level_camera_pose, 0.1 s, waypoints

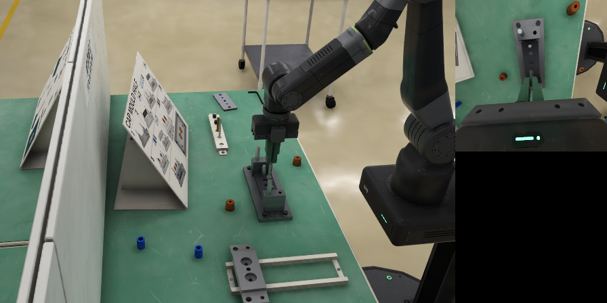R 148 780 1124, 0 100 1, 99 0 16, 4. Base. Camera 917, 2 56 83, 100 -4 0
R537695531500600501599500516004 B500500500

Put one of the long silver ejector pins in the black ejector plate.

R537704530500600500599500516000
